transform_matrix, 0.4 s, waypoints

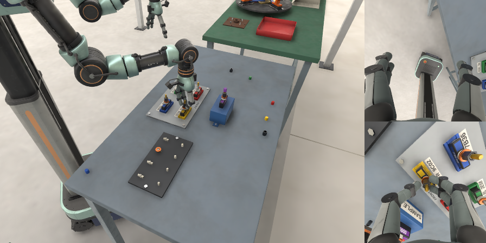R 488 -234 886, 0 0 -100, -20 98 1, 16, tips 0 -17 145, 12 16 146, -12 16 147. L 509 259 994, 0 0 -100, 31 -95 0, 126, tips 0 75 145, 12 -74 147, -12 -74 147. Base. Camera 231 -929 1512, 23 67 -70, 94 -33 0
right matrix: -0.980 -0.197 -0.004 0.488 -0.197 0.980 0.005 -0.234 0.003 0.006 -1.000 0.886; gripper: 0.016; thumb: 0.000 -0.017 0.145; index: 0.012 0.016 0.146; middle: -0.012 0.016 0.147
left matrix: 0.949 0.314 0.003 0.509 0.314 -0.949 0.000 0.259 0.003 0.001 -1.000 0.994; gripper: 0.126; thumb: 0.000 0.075 0.145; index: 0.012 -0.074 0.147; middle: -0.012 -0.074 0.147
base: 0.000 0.000 0.000

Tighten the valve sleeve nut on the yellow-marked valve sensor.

right matrix: -0.441 -0.897 -0.005 0.490 -0.897 0.441 -0.007 -0.232 0.009 0.001 -1.000 0.886; gripper: 0.009; thumb: 0.000 -0.012 0.145; index: 0.012 0.012 0.146; middle: -0.012 0.011 0.147
left matrix: 0.949 0.314 0.001 0.509 0.314 -0.949 -0.007 0.258 -0.002 0.007 -1.000 0.994
